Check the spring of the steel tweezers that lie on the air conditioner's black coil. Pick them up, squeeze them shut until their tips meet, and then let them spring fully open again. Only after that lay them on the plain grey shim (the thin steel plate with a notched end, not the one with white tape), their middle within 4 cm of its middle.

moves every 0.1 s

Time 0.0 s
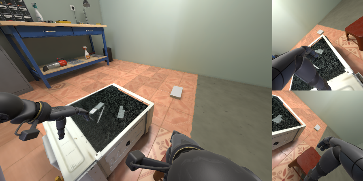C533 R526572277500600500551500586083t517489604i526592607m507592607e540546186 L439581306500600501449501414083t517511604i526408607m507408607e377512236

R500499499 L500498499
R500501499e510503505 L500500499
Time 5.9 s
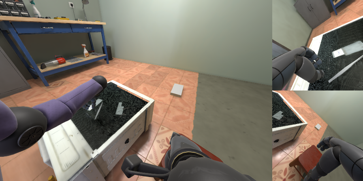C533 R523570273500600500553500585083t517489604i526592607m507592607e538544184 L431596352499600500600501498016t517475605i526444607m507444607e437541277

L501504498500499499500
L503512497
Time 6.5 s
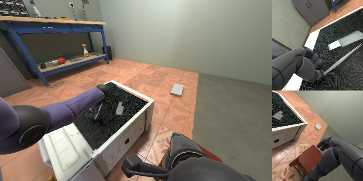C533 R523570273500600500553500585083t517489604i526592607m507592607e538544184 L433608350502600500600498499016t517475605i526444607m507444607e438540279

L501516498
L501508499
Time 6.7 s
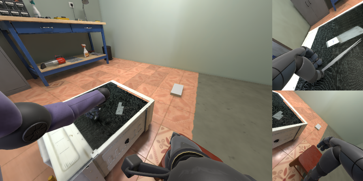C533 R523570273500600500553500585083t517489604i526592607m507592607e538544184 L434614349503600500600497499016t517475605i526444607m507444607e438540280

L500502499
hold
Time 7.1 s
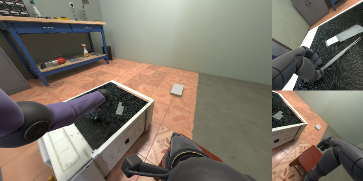C533 R523570273500600500553500585083t517489604i526592607m507592607e538544184 L434615349503600500600497499016t517475605i526444607m507444607e439540280

hold
L500500500
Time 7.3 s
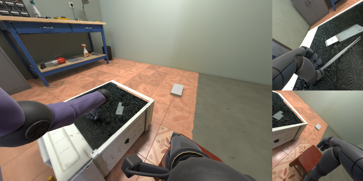C533 R523570273500600500553500585083t517489604i526592607m507592607e538544184 L434615349503600500600497499016t517475605i526444607m507444607e439540281

L500500499
Lt500495500i500506500m500506500
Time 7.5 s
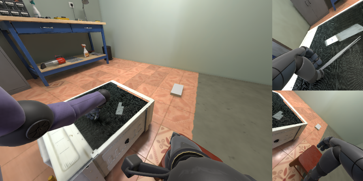C533 R523570273500600500553500585083t517489604i526592607m507592607e538544184 L434615349503600500600497499016t517475605i526444607m507444607e439539281

hold
Lt500495500i500506500m500506500
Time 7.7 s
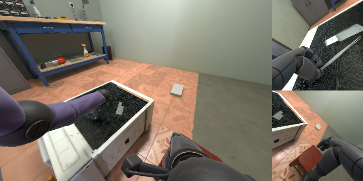C533 R523570273500600500553500585083t517489604i526592607m507592607e538544184 L434615349503600500600497499007t517472606i526449607m507449607e439539281

Lt500496500i500506500m500506500
Lt500496500i500506500m500506500
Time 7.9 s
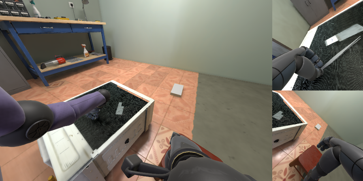C533 R523570273500600500553500585083t517489604i526592607m507592607e538544184 L434615349503600500600497499004t517470606i526451607m507451607e439539281

L500499499t500496500i500505500m500505500
Lt500496500
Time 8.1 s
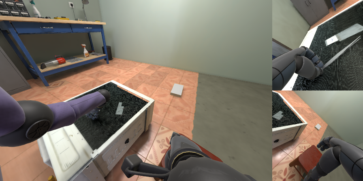C533 R523570273500600500553500585083t517489604i526592607m507592607e538544184 L434616349503600500600497499000t517467606i526455607m507455607e439539281

L500500500t500497500
Lt500494498i500505498m500503499
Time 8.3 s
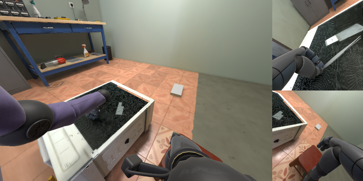C533 R523570273500600500553500585083t517489604i526592607m507592607e538544184 L434616349503600500600497499000t517466606i526456607m507456607e439539281

Lt502484493i500511494m500506497
Lt503475488i500517490m500510495
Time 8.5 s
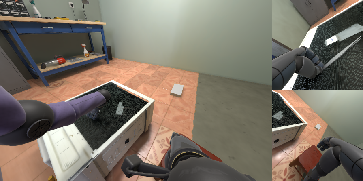C533 R523570273500600500553500585083t517489604i526592607m507592607e538544184 L434616350503600500600497499000t517464605i526457606m507457606e439539281

Lt503476488i500518489m500510495
Li500517490
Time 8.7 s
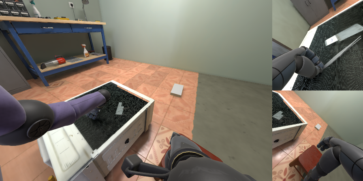C533 R523570273500600500553500585083t517489604i526592607m507592607e538544184 L434616350503600500600497499000t517464605i526458606m507458606e439539281

hold
hold
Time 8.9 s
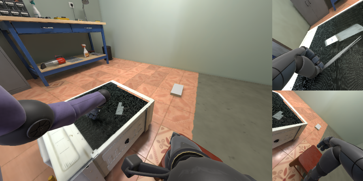C533 R523570273500600500553500585083t517489604i526592607m507592607e538544184 L434616350503600500600497499000t517464605i526458606m507458606e439539281

L500496499
L500493499
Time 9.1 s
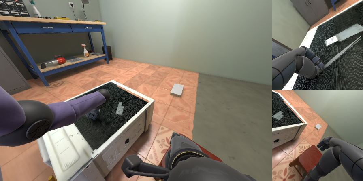C533 R523570273500600500553500585083t517489604i526592607m507592607e538544184 L434615349503600500600497499000t517464605i526458606m507458606e439539281

L500486499
L500479499e492502495
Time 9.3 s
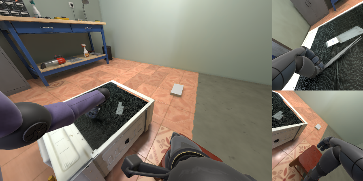C533 R523570273500600500553500585083t517489604i526592607m507592607e538544184 L434612349503600500600497499000t517464605i526458606m507458606e438540280

L500477499e488501496
L500478499e490500498
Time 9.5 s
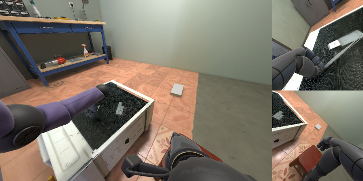C533 R523570273500600500553500585083t517489604i526592607m507592607e538544184 L434607349503600500600497499000t517464605i526458606m507458606e435540279

L500483499
L500489500
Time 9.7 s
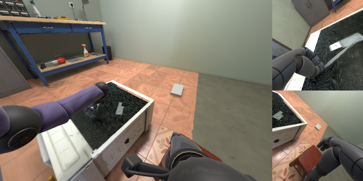C533 R523570273500600500553500585083t517489604i526592607m507592607e538544184 L434604349503600500600497499000t517464605i526458606m507458606e434540278

L500494499
hold
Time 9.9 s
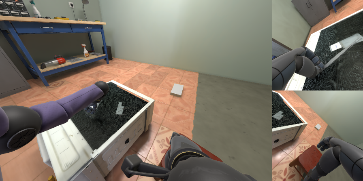C533 R523570273500600500553500585083t517489604i526592607m507592607e538544184 L434603349503600500600497499000t517464605i526458606m507458606e434540278

hold
hold
R498499501502498500500t500511501i500488500m500488500 L502498497500501499500
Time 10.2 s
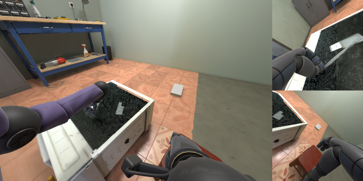C533 R523570273500600500553500585083t517489604i526592607m507592607e538544184 L434603349503600500600497499000t517464605i526458606m507458606e434540278

R496500503504495500500 L504497493499503498500
R492501506506492501500t500513501i500489500m500489500 L508495487497506495500
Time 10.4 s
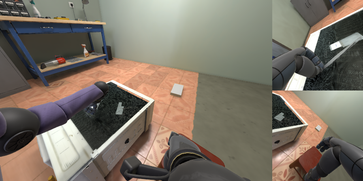C533 R522570274500600503550497587071t517497606i526583607m507583607e540544184 L435603348504600499600496497000t517464605i526458606m507458606e433541276

R488502509509488501500t500512500i500489500m500489500 L512493483496509493500
R487503511511486501500t500513500i500488500m500488500 L515493479495511492500
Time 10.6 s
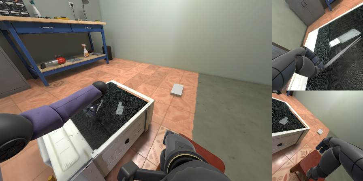C533 R519571277499600509542492590059t517503606i526578607m507578607e542544184 L437602344509599495599491491000t517464605i526458606m507458606e432542272

R487503512511485501500t500512500i500488500m500488500 L517492477494512492500e487502484
R486503512511485501500t500511500i500488500m500488500 L517492476494513491500e482500486
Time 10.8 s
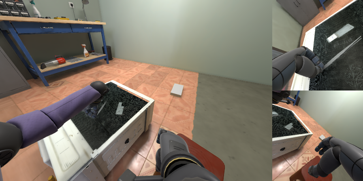C533 R517571279498599515535486593047t517509606i526572607m507572607e545545184 L440601341513599491598486485000t517464605i526458606m507458606e429542268

R486503512512485502500t500510500i500489500m500489500 L516492476494513491500e484499487
R486503512512485502500t500502499i500497499m500498499 L517493476494513491500e489500487
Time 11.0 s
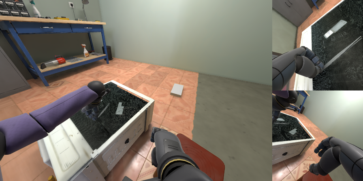C533 R513572283494597525521477595031t517517606i526563607m507563607e549544184 L445599334520597484594477474000t517464605i526458606m507458606e425542265

R486503513511485501500t501513497i500490497m500495498 L517493477494513491500e492500487
R486503513511485501500t500502500i500498500m500498500 L517493476494512491500e494500487
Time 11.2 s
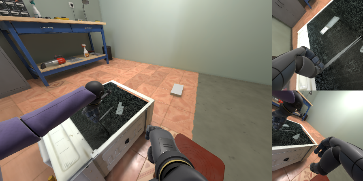C533 R510573286490594532511469594026t517520605i526561606m507561606e553544186 L449598329524594477589469466000t517464605i526458606m507458606e423542262

R487503512512485502500t500502501 L517492476494512491500
R487503512512485501500t500507499i500494499m500497500 L517492476494513491500
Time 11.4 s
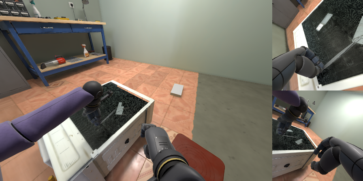C533 R507574289485591539500461592021t517522605i526559606m507559606e556544188 L452597323528591471583462459000t517464605i526458606m507458606e422542259

R487503513511485501500t500499500i500500501m500501500 L517493477494513491500
R486503513511484501500t500498500i500501500m500501500 L517493477494512491500
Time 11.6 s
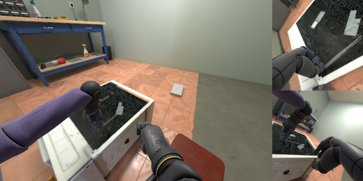C533 R504575292480587545490453588015t517526605i526557606m507557606e558544191 L456595318530588464576454453000t517464605i526458606m507458606e420542256

R486503513512485502500 L517493477494512491500
R486503513512485502500i500501500m500501500 L518493476494513491500
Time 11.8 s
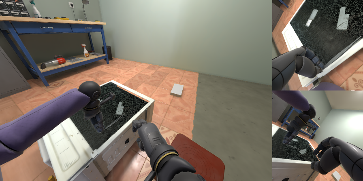C533 R500576296474583550481445581021t517522605i526559606m507559606e560543194 L460594313533584457568447449000t517464605i526458606m507458606e420542254

R487503513511485501500 L518493477494512491500
R488502513511486501500 L516493479494511492500
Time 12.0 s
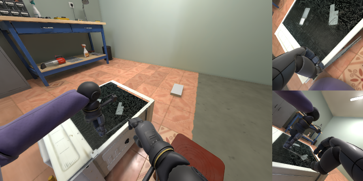C533 R497577299467578553472439574022t517522605i526559606m507559606e560543199 L464592307534580450559441445000t517464605i526458606m507458606e419542252

R488502511510487501500 L514494481495510493500
R491501508507490501500 L510496486497507495500
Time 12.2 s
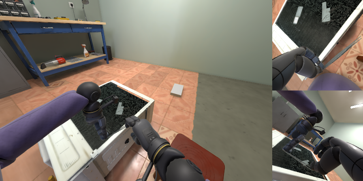C533 R494577302461574555465433566022t517522605i526559606m507559606e559542203 L467591303534576444551436443000t517464605i526458606m507458606e419542251

R495500504504494500500 L506497492498504497500
R498499502502497500500 L502497496499502498500
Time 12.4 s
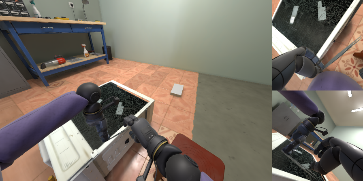C533 R493578303459572556463431562022t517522605i526559606m507559606e559541205 L468591301533575442548434442000t517464605i526458606m507458606e419542250

L501498498
hold
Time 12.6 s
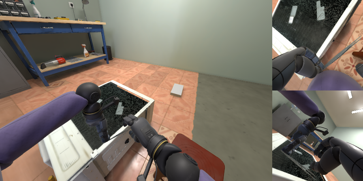C533 R493578303458572556462430561022t517522605i526559606m507559606e559541206 L469591301534574441547433442000t517464605i526458606m507458606e419542250

L500499500500500500500
hold
hold
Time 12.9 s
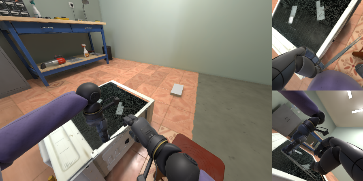C533 R493578303458572556462430561022t517522605i526559606m507559606e559541206 L469591301534574441547433442000t517464605i526458606m507458606e419542250

R500499499
hold
R500498499
hold
R500498499
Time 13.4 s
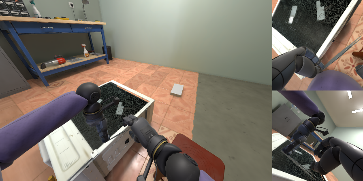C533 R493578303458572556462430561022t517522605i526559606m507559606e559541205 L469591301534574441547433442000t517464605i526458606m507458606e419542250

hold
hold
R499503501
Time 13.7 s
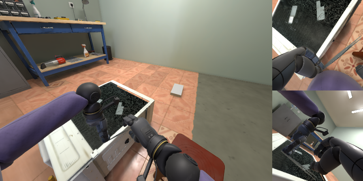C533 R493578303458572556462430561022t517522605i526559606m507559606e559541205 L469591301534574441547433442000t517464605i526458606m507458606e419542250

R498508502
R496516505501499500500
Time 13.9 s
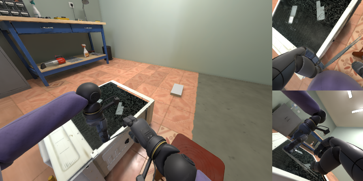C533 R492581304458572556462430561022t517522605i526559606m507559606e557541206 L469591301534574441547433442000t517464605i526458606m507458606e419542250

R494521507
R493520508
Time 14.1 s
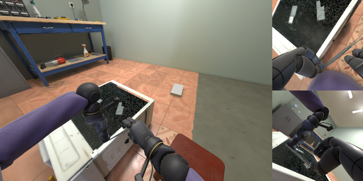C533 R491585305458571556461430560022t517522605i526559606m507559606e552541208 L469591301534574441547433442000t517464605i526458606m507458606e419542250

R493517508500500501500
R494513508e484494518
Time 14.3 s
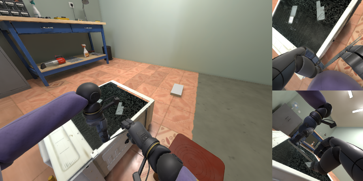C533 R489590308457571556462430560022t517522605i526559606m507559606e546540211 L469591301534574441547433442000t517464605i526458606m507458606e419542250

R495509507t500504500i500496500m500496500e489493517
R496505504t500508499i500495499m500498500e492494513
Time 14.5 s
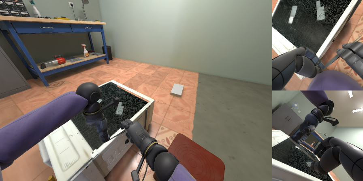C533 R488592309457571556462430560019t517523605i526557606m507557606e544539215 L469590301534574441547433442000t517464605i526458606m507458606e419542250

R497502502t500503500i500496500m500496500e495496509
Rt501509498i500493498m500497499
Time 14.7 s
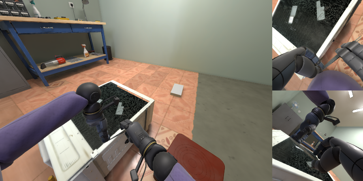C533 R488592310457571556462430560013t517527605i526555606m507555606e543538216 L469591301534574441547433442000t517464605i526458606m507458606e419542250

R500499500t500498500i500501500m500501500
Rt501508498i500494498m500497499
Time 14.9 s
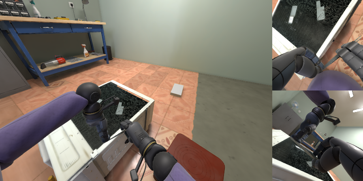C533 R488592310457571556462430560010t517528604i526554606m507554606e543538216 L469591301534574441547433442000t517464605i526458606m507458606e419542250

Rt499496501i500501501m500501501
hold
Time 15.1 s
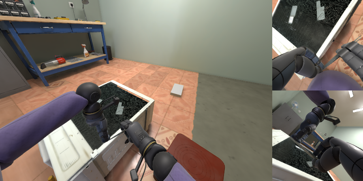C533 R488592310457571556462430560009t517529604i526553606m507553606e543538217 L469591301534574441547433442000t517464605i526458606m507458606e419542250

Rt499495502
hold
R501498500
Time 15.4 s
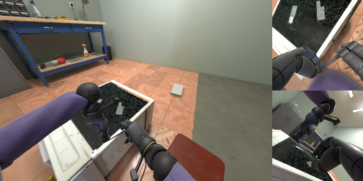C533 R488592310457571556462430560013t517526606i526554606m507554606e543538217 L469591301534574441547433442000t517464605i526458606m507458606e419542250

hold
hold
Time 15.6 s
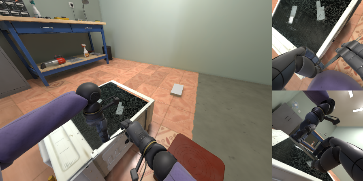C533 R488592310457571556462430560014t516525606i526554606m507554606e543538217 L469591301534574441547433442000t517464605i526458606m507458606e419542250

hold
R500498499t500507499i500495500m500495500
hold
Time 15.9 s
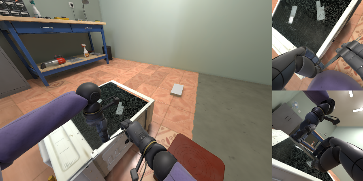C533 R488592310457571556462430560012t516526606i526554606m507554606e543538217 L469591301534574441547433442000t517464605i526458606m507458606e419542250

Rt500507500i500495500m500495500
Rt500501500i500495500m500495500
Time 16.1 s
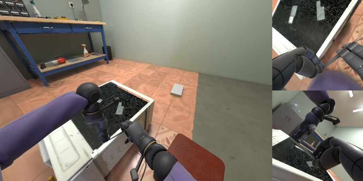C533 R488592310457571556462430560003t516530606i526549607m507550607e543538217 L469591301534574441547433442000t517464605i526458606m507458606e419542250

Rt500499500i500495500m500495500
Rt500501500i500497500m500497500
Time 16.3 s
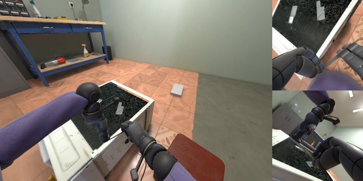C533 R488592310457571556462430560002t516529606i526547607m507547607e543538217 L469591301534574441547433442000t517464605i526458606m507458606e419542250

Rt501507498i500499498m500501499
Rt501512497i500497498m500500499
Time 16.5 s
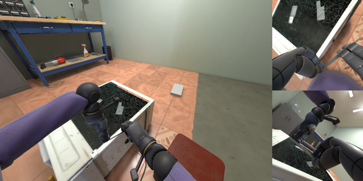C533 R488592310457571556462430560000t516531606i526547606m507547606e543538217 L469591301534574441547433442000t517464605i526458606m507458606e419542250

Rt502514496i500495497m500499499
Rt501511496i500494497m500498499
Ri500493497m500497499
hold
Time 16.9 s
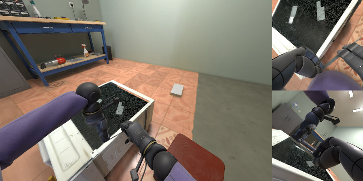C533 R488592310457571556462430560000t517534605i526547606m507547606e543538217 L469590301534574442547433442000t517464605i526458606m507458606e419542250

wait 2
Rt501505499i500497499m500499500
Rt500501500i500501500m500501500
Rt500498500i500502500m500502500
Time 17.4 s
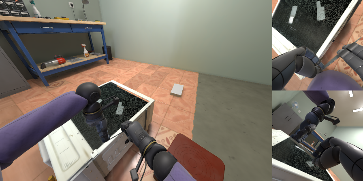C533 R488592310457571556462430560000t516532606i526547606m507547606e543538217 L469590301534574442547433442000t517464605i526458606m507458606e419542250

Rt500496500i500504500m500505500
Rt500490500i500511500m500510500
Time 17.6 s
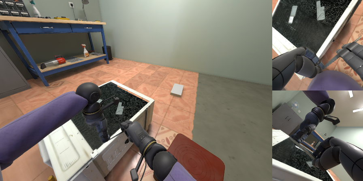C533 R488592310457571556462430560003t516530606i526549606m507549606e543538217 L469591301534574441547433442000t517464605i526458606m507458606e419542250

Rt500489499m500512500
Rt500492500m500508500
